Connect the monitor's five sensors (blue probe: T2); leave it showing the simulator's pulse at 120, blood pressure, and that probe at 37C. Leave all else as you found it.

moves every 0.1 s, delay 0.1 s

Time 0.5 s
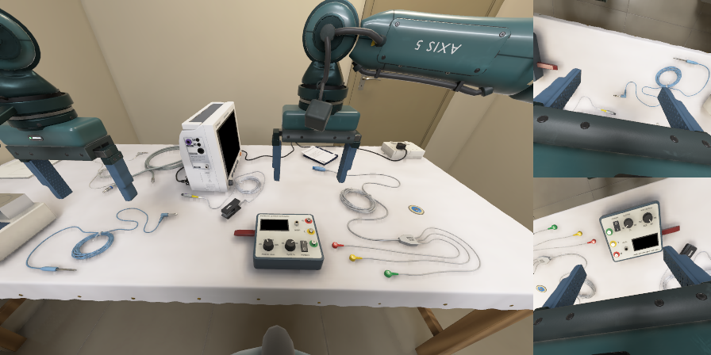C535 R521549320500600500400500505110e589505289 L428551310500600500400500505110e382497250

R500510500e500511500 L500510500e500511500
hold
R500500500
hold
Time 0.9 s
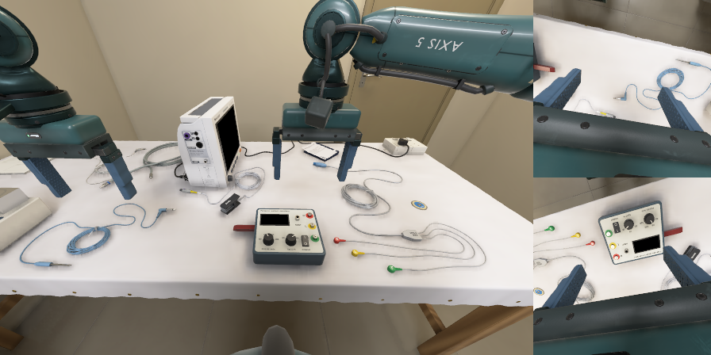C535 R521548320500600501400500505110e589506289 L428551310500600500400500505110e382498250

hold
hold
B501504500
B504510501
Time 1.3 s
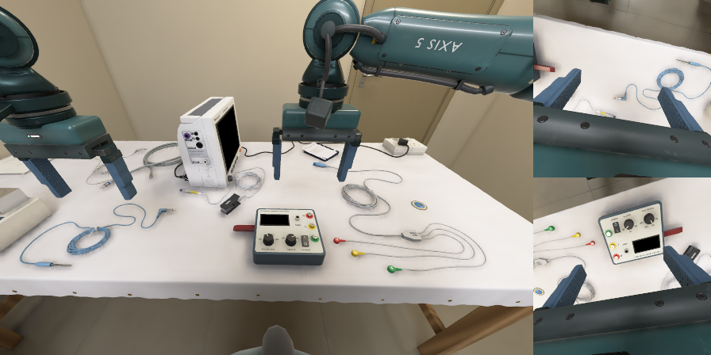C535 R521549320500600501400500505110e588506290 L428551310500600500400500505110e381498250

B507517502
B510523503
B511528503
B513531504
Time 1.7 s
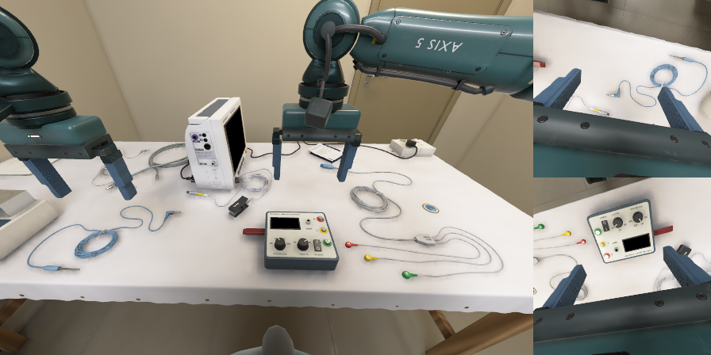C535 R521549320500600500400500505110e590506289 L428551310500600500400500505110e383498250

B513533504
B514534504
B513533503
B512530503
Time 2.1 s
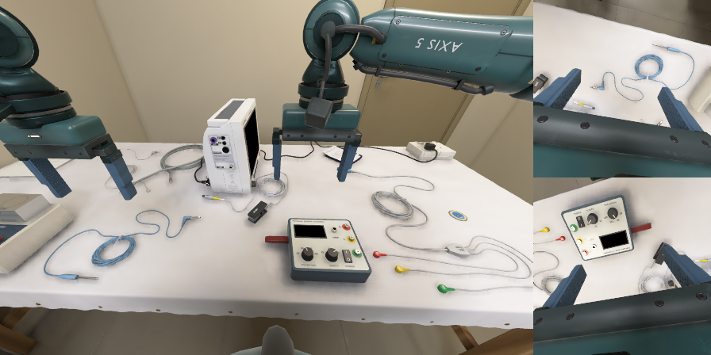C535 R521549320500600500400500505110e589506289 L428551310500600500400500505110e382498250

B510526503
B508521503
B506515502
B504508501
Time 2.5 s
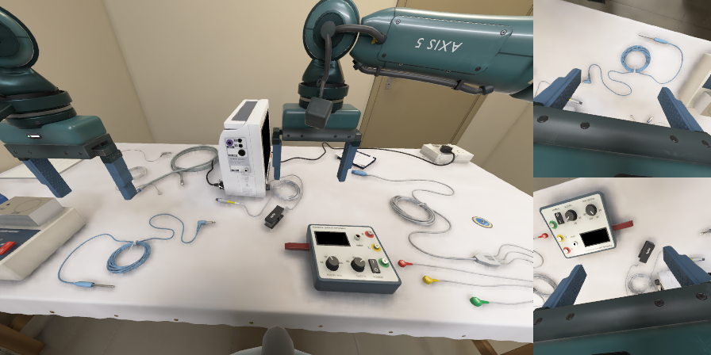C535 R521549320500600500400500505110e589506289 L428551310500600500400500505110e382498250

hold
hold
hold
hold
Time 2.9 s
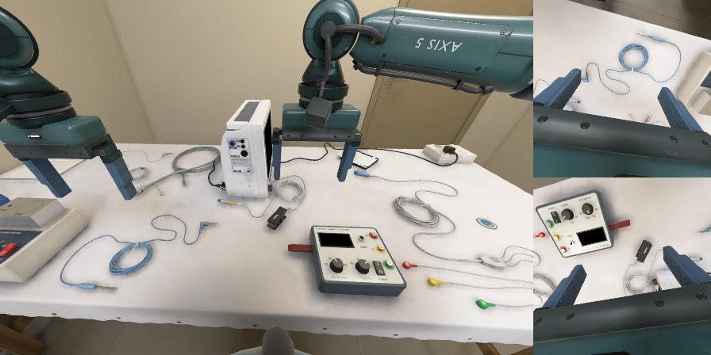C535 R521549320500600500400500505110e589506290 L428551310500600500400500505110e382498250

hold
hold
L498500502501500500500
L496501506503500500500
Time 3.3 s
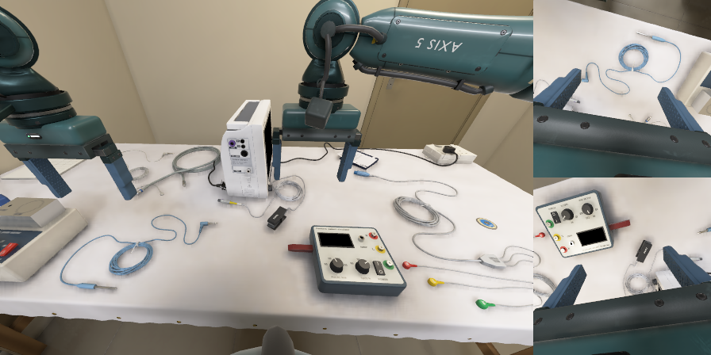C535 R521549320500600500400500505110e589506290 L428551311500600501400500505110e382498250

L493501511506500501500e499501497
L489501515508499501500e499500495
L485501518510499502500e498501493
L482501522512500503500e497502493
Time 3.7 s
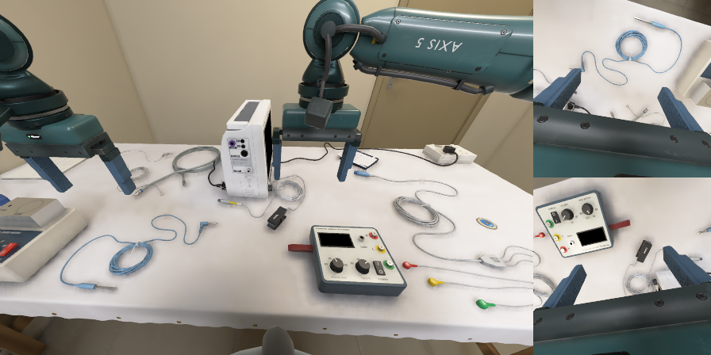C535 R521549320500600500400500505110e589506290 L423551316498599511400498504110e381499248

L478500526514501504500e496503492
L474498528516501504500e496504490
L470497530517502505500e495505489
L467495531518503507500e495505489
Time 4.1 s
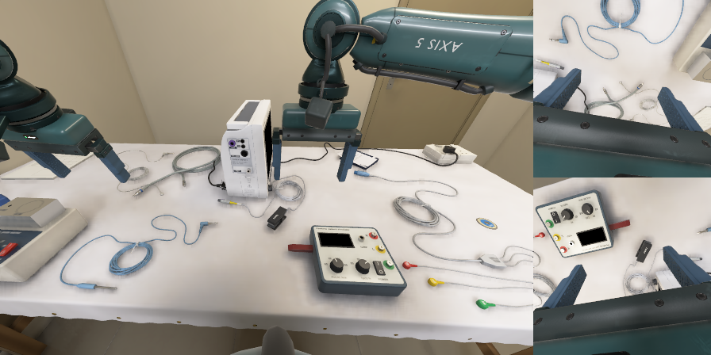C535 R521549320500600500400500505110e589506290 L412550328493594534401491505110e379500244

L464492532520504509500e494506488
L462489532521505511500e494508487
L460487530521507513500e494509487
L461486527521508515500e494510486
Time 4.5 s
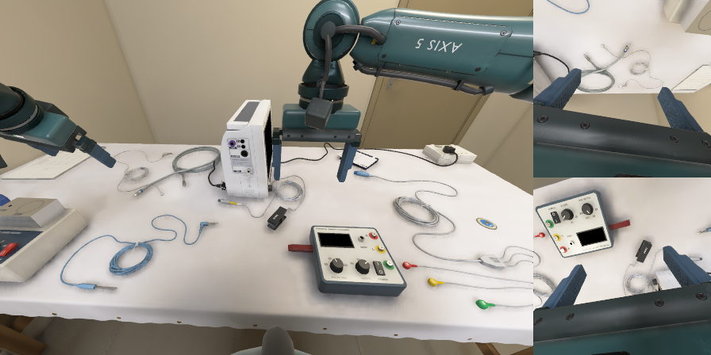C535 R521549320500600500400500505110e589506290 L396546342483578561404474507110e376504239

L463484525521510517500e493511486
L466484522519512519500e493512487
L470485519518514521500e494513488
L476486516517516523500e494514488
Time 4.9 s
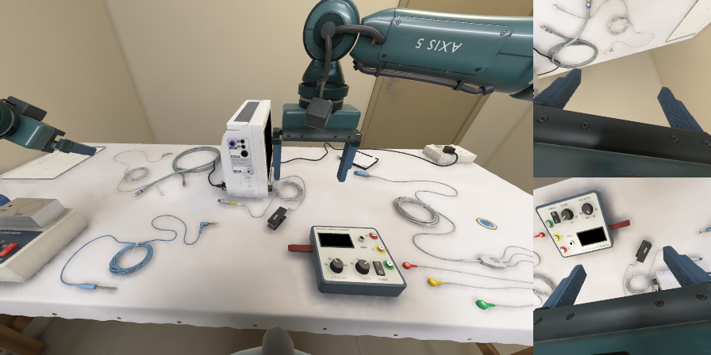C535 R521549320500600500400500505110e589506290 L381539352479551583417446512110e373509234

L484485513517518526500e493516488
L494481510517520529500e493518489
L503475507518523533500e493520489
L510469504519525537500e494520492
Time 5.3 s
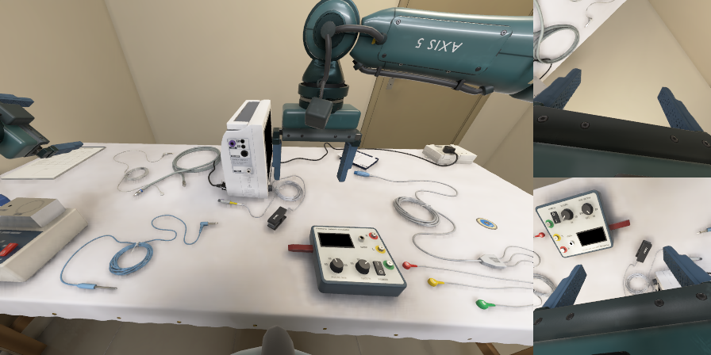C535 R521549320500600500400500505110e589506290 L377531356492520598452413514110e371516229

L518467499519526541500e494521493
L524472494519526544500e494523495
L528481490519525545500e495521497
L531495487517525548500e495522500
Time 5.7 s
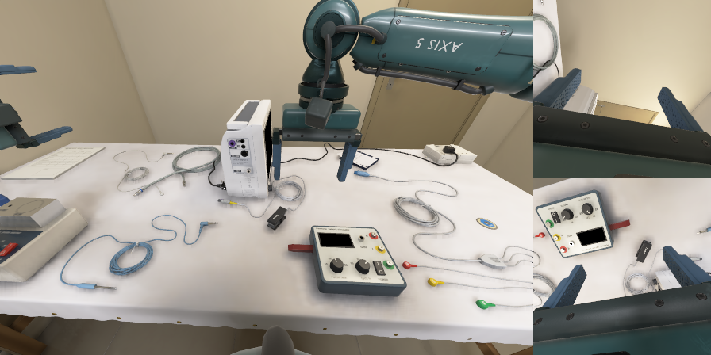C535 R521549320500600500400500505110e589506290 L386520354525498597516401494110e368524226

L531506484516524547500e496520502
L528518482514524547500e496520503
L525529481512524547500e497517504
L519537481510524546500e497516507
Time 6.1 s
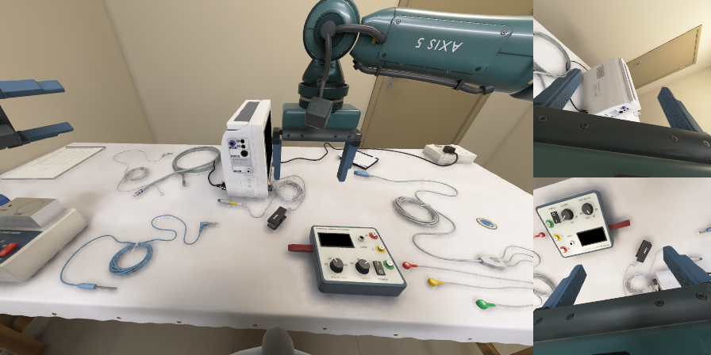C535 R521549320500600501400500505110e589506290 L398529345559511580570444456110e367533227

L511543481508524545500e498514509
L504545481506524543500e498511510
L496548481503523541500e498511510
L488545481501522539500e498509511
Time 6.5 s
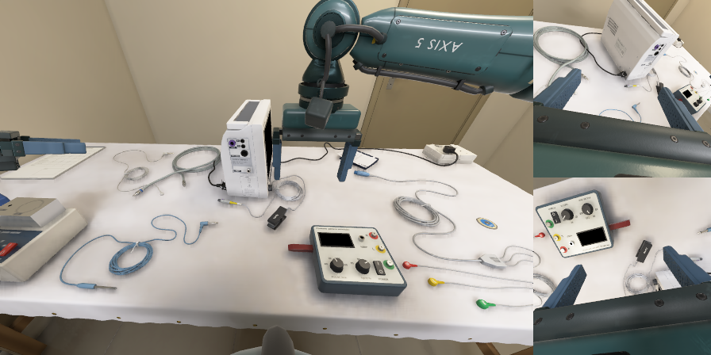C535 R521549320500600500400500505110e589506289 L399546337567542562571489430110e366538231

L482543481499521538500e498507511
L476539482496520535500e499505512
L472534482494519532500e499504512
L468528482493517530500e499503511
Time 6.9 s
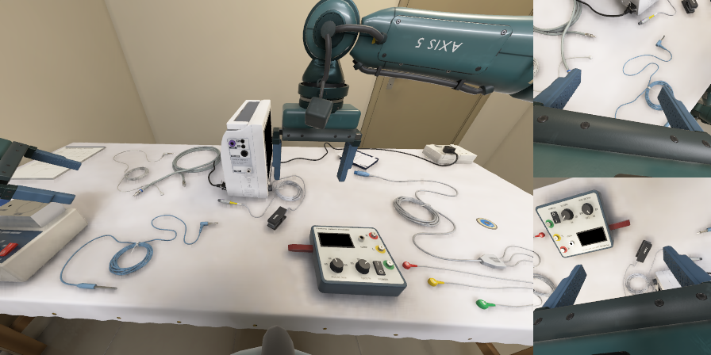C535 R521548320500600500400500505110e589506289 L390563329552575540544517412110e366540236

L467521482492515527500e499501510
L468515482491513524500e500500508
L469511483490511522500e500500508
L471506484490509519500e501500508
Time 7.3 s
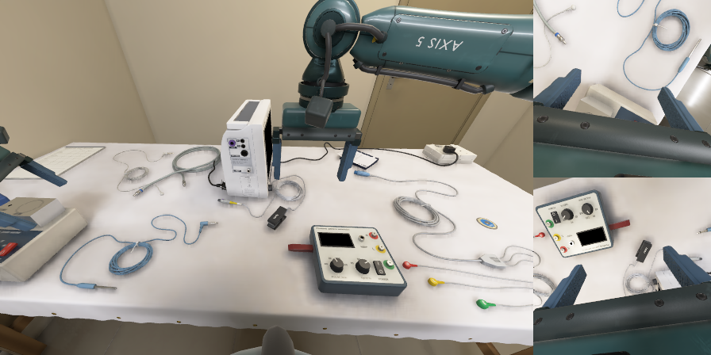C535 R521548320500600500400500505110e589506289 L374571321524595519516515402110e366541240

L473502485491508516500
L477500487492507514500
L480499488492505512500
L483498490493503509500
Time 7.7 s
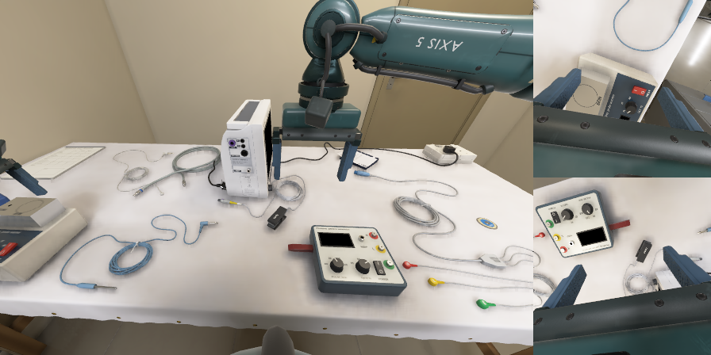C535 R521548320500600500400500505110e589506289 L366571315507599507505506400110e366540242

L487497492494502507500
L492497494496502505500
L495498496498502503500
hold
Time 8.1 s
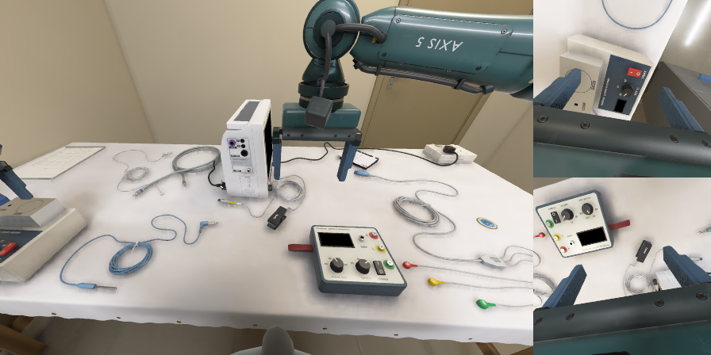C535 R521548320500600500400500505110e589506289 L361570313500600500501500400110e366540243

hold
hold
hold
hold
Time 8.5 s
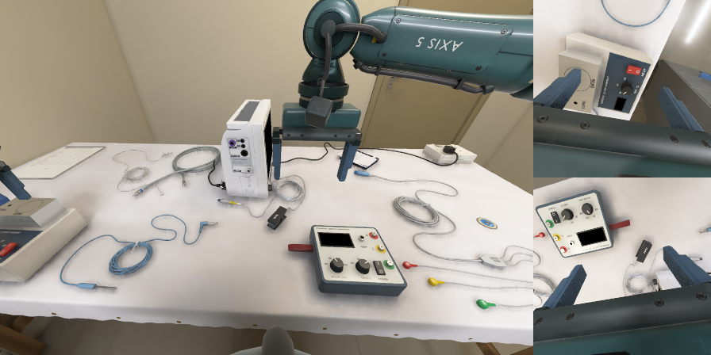C535 R521548320500600500400500505110e589506289 L361570313500600500501500400110e366540243

L501501500
L501502500
L501502500
hold
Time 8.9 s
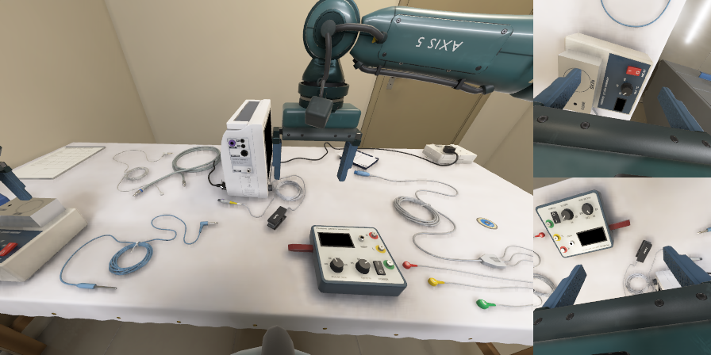C535 R521548320500600500400500505110e589506289 L362570313500600500501500400110e366540243

hold
R505504498500505500460 L500512501499500500460
R512508495500511500460 L500523501499500500460
R520514492500517500460 L500524500500500500460
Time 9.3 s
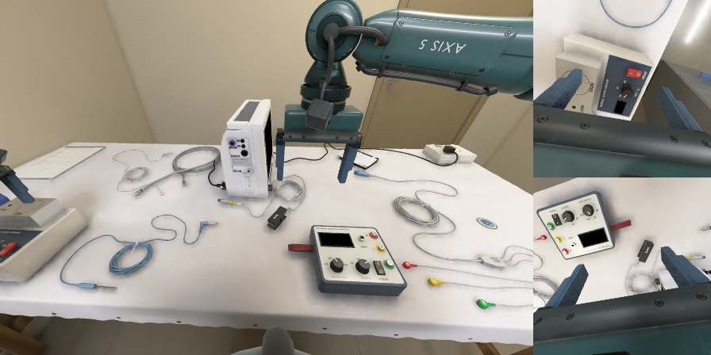C535 R523550319500600500401500513096e591507288 L362575313500600499501499400098e366541242

R526518489500523500460 L500519499500500500460
R531522487500528500460 L500511499500499500460
R533523487500530500460e531507480 L500508498499500500460
R534524486499531500460e531507477 L499507497497500500460
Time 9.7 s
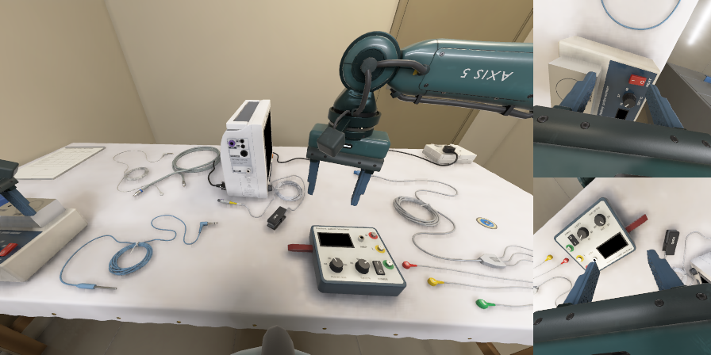C535 R538560314500600501416499555055e603510282 L362578314499600503502503400058e366541240

R533524486499532500460 L499507496496500500460
R533524486499531499460 L499507495496500500460
R533523486500531499460 L499507494496500500460
R531522487500529500467 L500502499499500500465
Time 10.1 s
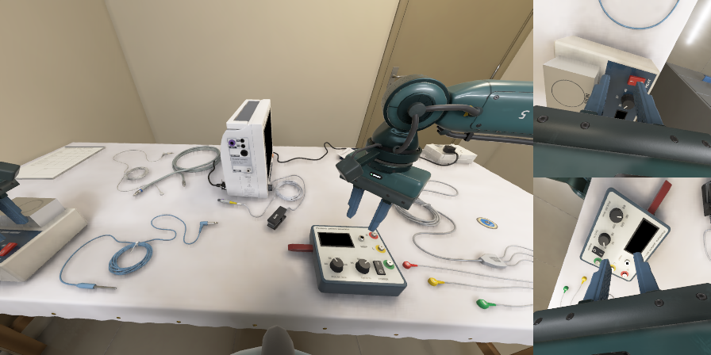C535 R551569308500600500445500584024e616515271 L362580313500600500502500400026e366541240

R529523488500526500500
R520525491500518500500
R511527495500510500500e508510492
R505526498499505499500
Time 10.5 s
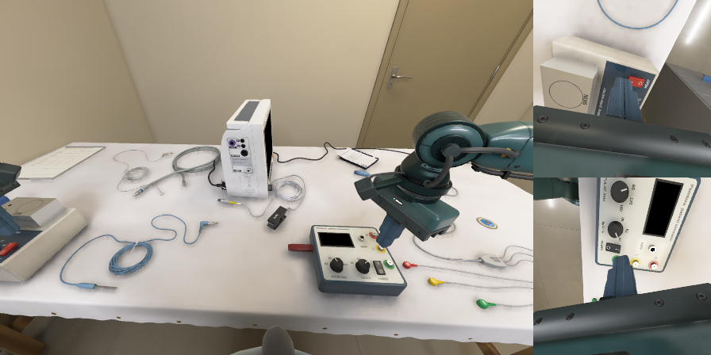C535 R560582304499600500472500596000e623521264 L362580313499600500502500400000e366541241

R502520499
R500511500500500500500
hold
R500500500
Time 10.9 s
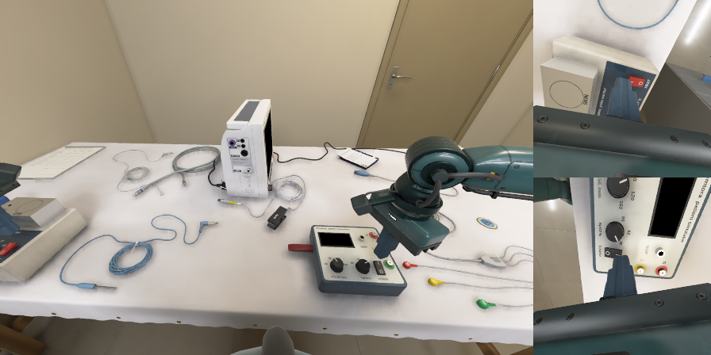C535 R560586304500600500473500596000e623523265 L362580313499600500502500400000e366541241

hold
R500500500
hold
L499499500
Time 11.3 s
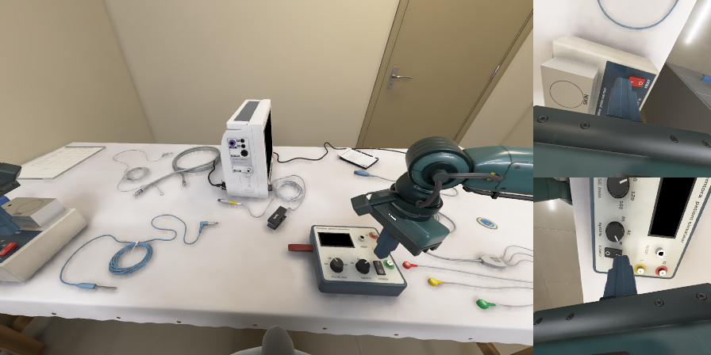C535 R560586304500600500473500596000e623523265 L362580313499600500502500400000e366541241

L499498500
hold
hold
hold
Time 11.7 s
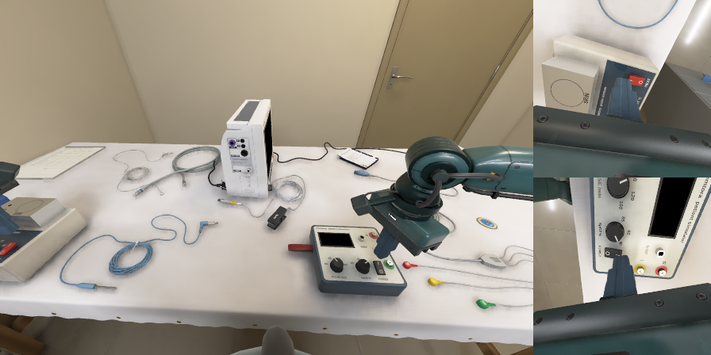C535 R560586304500600500473500596000e623523265 L361580313499600500502500400000e366541241

R500509501 L498506497
R500517502 L497513495500499500500
R500518501 L498515495
R500513500 L499513497
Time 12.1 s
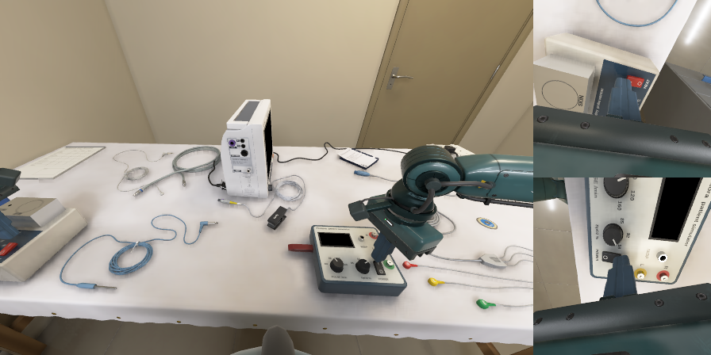C535 R560591305500600500473500596000e623525266 L361584311499600500503500400000e366541239

R500507499 L499511498
L499509500
hold
R500502499 L500501499
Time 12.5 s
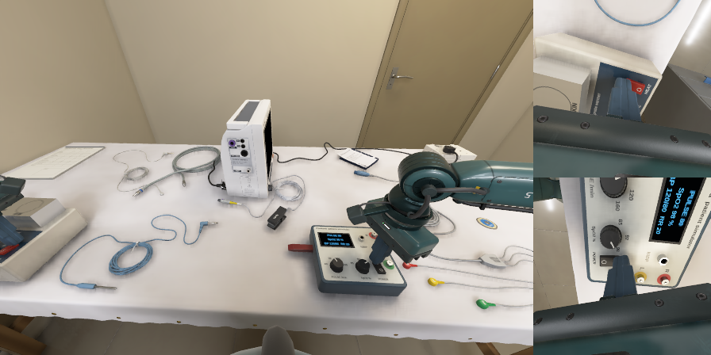C535 R560592305500600500473500596000e623526266 L360587311499600500503500400000e366541238

R500492499 L499491499499499500500
R496481498500498500540 L498481498499497500540
R482481497500490500540 L491481497500488500540
R466490496500481500540e480485524 L483489495500477500540
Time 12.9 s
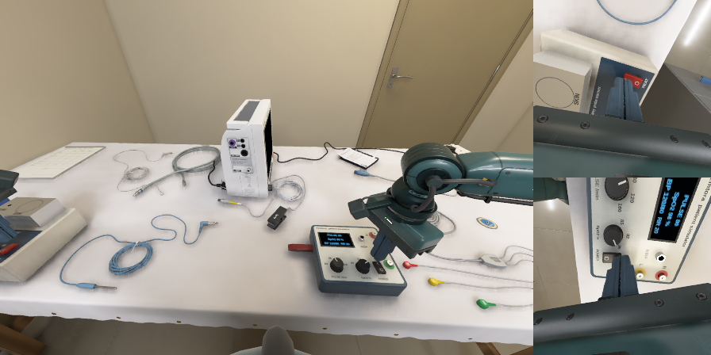C535 R557587304500600500467500594009e622523268 L359581310499600500511500401009e366541239

R458497495500476500533e473485530 L479497494500472499532
R457499494500476500500 L479499493501471500500
R467500495500482500500 L484500495500478500500
R480500498500489501500 L490500497500487500500
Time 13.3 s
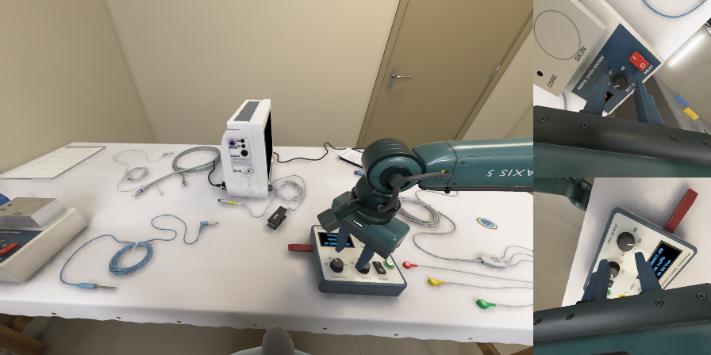C535 R540586302501600500438500579042e610518280 L351580308500600499548499412041e366540237

R492500499500495501500 L496500499500494500500
hold
R500500500 L500500500
hold
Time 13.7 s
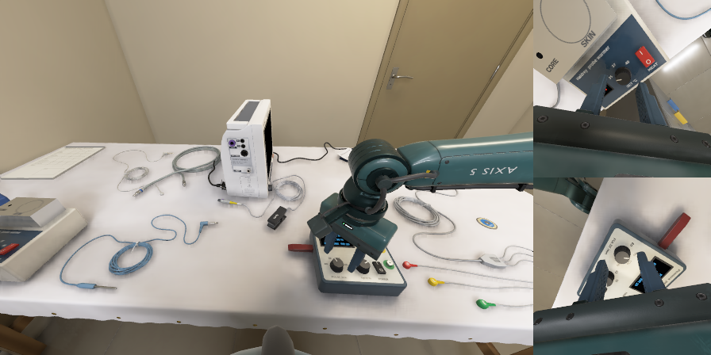C535 R538586302500600500435500576042e609518281 L349580307500600499553499415041e366540237

R500501500 L500501500
R500507500 L500507500
R500513500 L500513500
R500514500 L500514499
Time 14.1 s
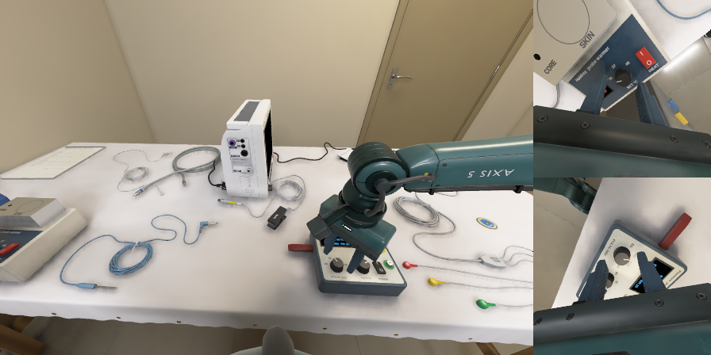C535 R538589302500600500435500576042e609520282 L349583307500600499553499415041e366540237

R500512499500500500478 L500512499500500500479
R500507500 L500507500
hold
hold
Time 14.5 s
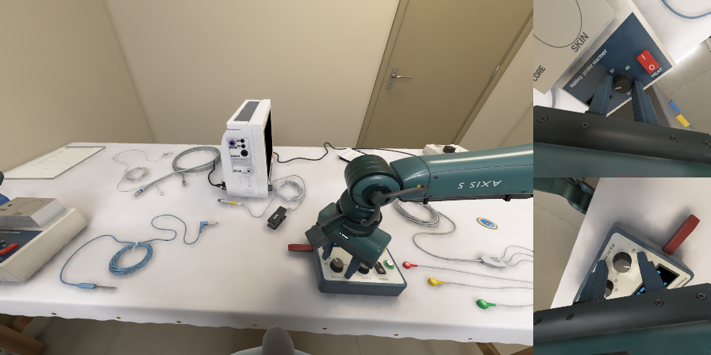C535 R538592302500600500435500576042e609521283 L349586307500600499553499415023e366540236

hold
hold
hold
hold
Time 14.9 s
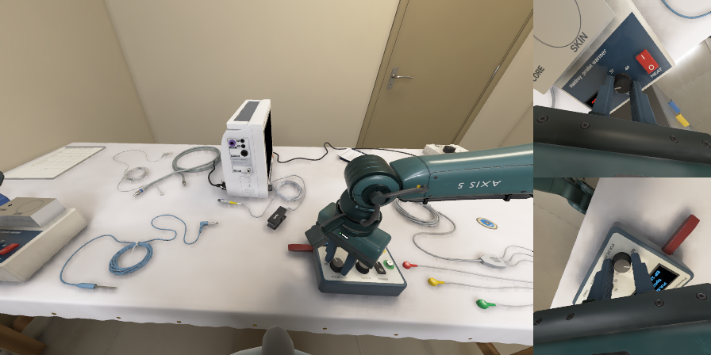C535 R538592302500600500435500576023e609521283 L349586307500600499553499415023e366540236

R500500500500501500500
R500500500500506500500 L500500501500506500500
R500500500500514500500 L500500501500514500500
R500500500500522500500e499495499 L500500501500521500500
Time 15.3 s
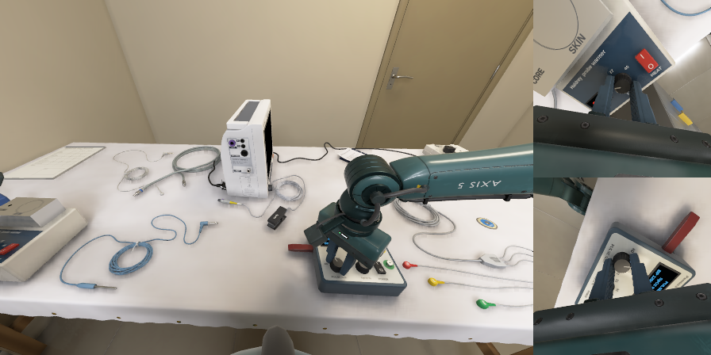C535 R538592302500600500443500582023e609521283 L349586307500600499545499410023e366540236

R500500500500528500500 L500500501500526500500
R500500500500530500500 L500500501500529501500
R500500500500530500500 L500500500500530501500
R500500500500530500500e499495499 L500500500500530500500
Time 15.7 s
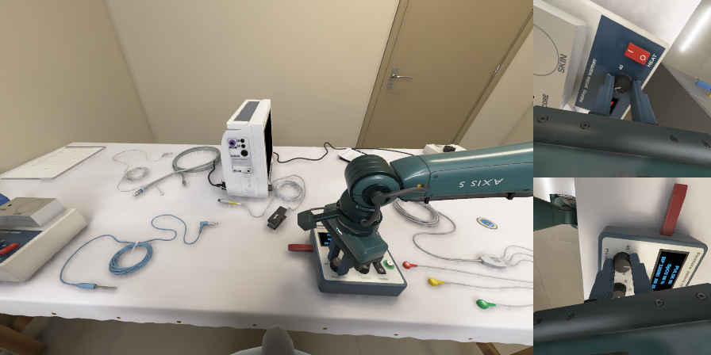C535 R538592302500600500483500598023e608520282 L349586307499600500505500400024e366540236

R500500500500528500500 L500500500500529500500
R500500500500521500500 L500500500499529500500
R500500500500513500500 L500500500499527500500
R500500500500506500500 L500500500499519500500
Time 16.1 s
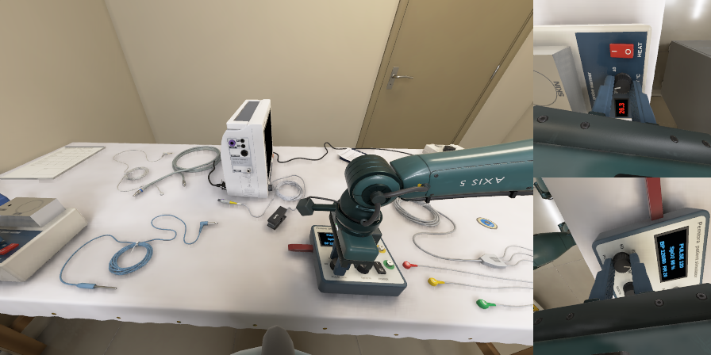C535 R538592302500600500515500599023e608518282 L349586308500600500460500408024e366540236

L500500499499512500500
L500500499500506500500
R500500500500500500513 L500500499500502500512
hold
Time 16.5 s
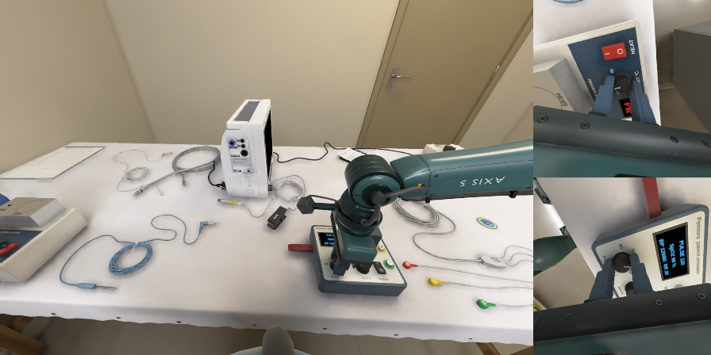C535 R538592302500600500516500599024e608518282 L349586307500600500453500412024e366540236

hold
hold
R500498500 L500498501
R500491500 L500491500
